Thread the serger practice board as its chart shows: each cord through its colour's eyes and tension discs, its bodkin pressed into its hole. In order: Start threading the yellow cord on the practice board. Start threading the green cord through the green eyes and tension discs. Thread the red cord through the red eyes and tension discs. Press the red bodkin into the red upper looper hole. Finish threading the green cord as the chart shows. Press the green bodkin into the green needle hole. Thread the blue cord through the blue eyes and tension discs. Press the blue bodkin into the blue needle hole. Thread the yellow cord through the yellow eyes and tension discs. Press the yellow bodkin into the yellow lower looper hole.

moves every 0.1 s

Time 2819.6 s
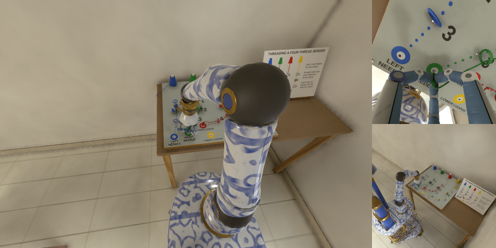C551 R504648352500600500597500526006t500489632i509505632m490505632e526537290 E494551

R500504500
R500504500
R500505500
R500506500
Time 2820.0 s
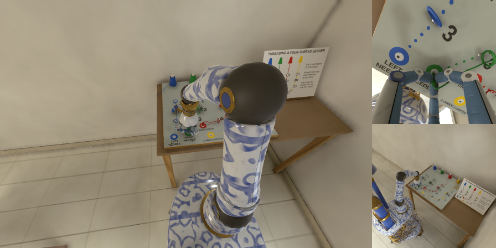C551 R504649352500600500597500526006t500489631i509505632m490506632e525537291 E494551

R500505500
R500506500
R500507500
hold
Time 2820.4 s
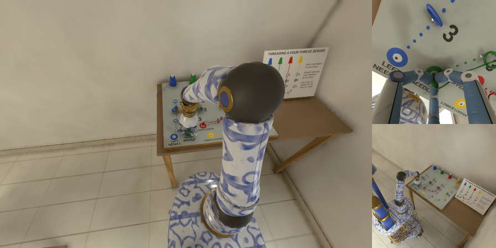C551 R504651352500600500597500526006t500489631i509505631m490506631e525538292 E494551

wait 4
R501501500
R501499500
hold
hold
R500499500
hold
R500498500
hold
R500498500
R500497500
hold
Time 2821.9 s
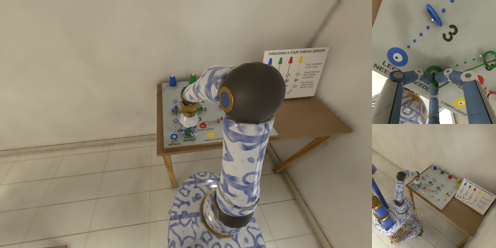C551 R504650352500600500597500526006t500488632i509505632m490505632e525538291 E494551

R500497500
hold
R500496500
hold
hold
